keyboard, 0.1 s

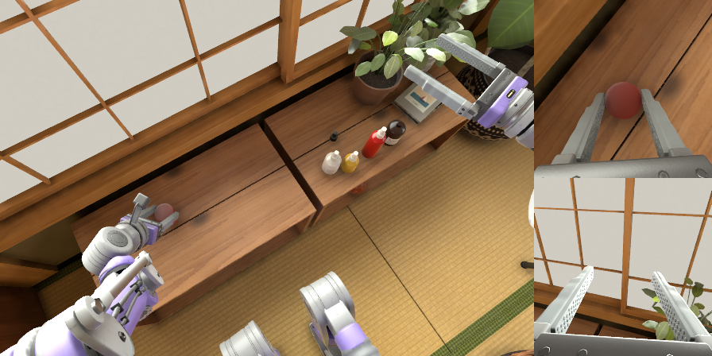R 262 470 369, -72 7 69, 69 6 72, 80. L -258 873 212, 16 84 51, 95 1 -31, 49. Camera 1226, 0 94 33, 100 0 0

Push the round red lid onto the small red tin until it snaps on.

L> z13
